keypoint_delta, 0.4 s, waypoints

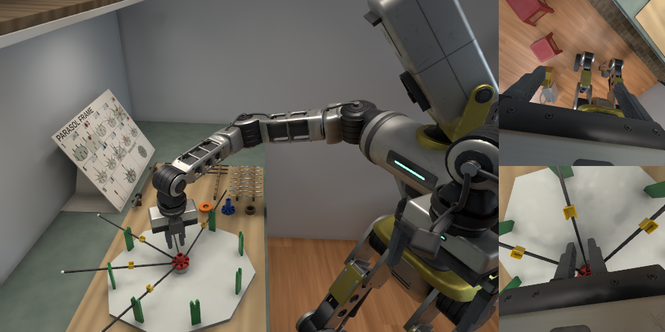R -173 639 663, -4 99 10, 93 -1 37, 20. L 258 379 315, 0 100 0, -43 0 90, 110. Base. Camera 701, 2 52 86, 100 -3 0

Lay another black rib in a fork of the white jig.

R500478500500501501500501501 B500500500
